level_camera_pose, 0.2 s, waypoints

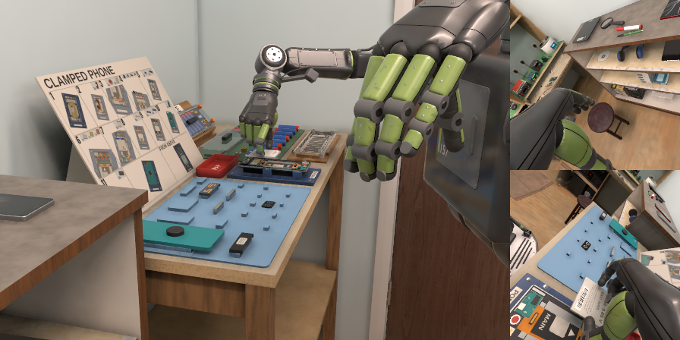R 26 322 1189, 0 100 -1, -26 -1 -97, 33, tips 16 14 110, 15 79 110, 6 44 65, -10 41 58, -21 41 53. L 127 110 428, 0 100 0, 81 1 59, 96, tips 15 12 123, 21 -106 124, 4 -106 125, -13 -107 122, -28 -104 102. Base. Camera 388, 0 29 96, 100 -1 0
R506581547500600499474499403033t500500500i500500500m500500500r500500500l500500500 L532528357500600500581501559096t500500500i500500500m500500500r500500500l500500500 B500500500

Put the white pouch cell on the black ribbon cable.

R514582555501600500475500403017t500504499i501496500
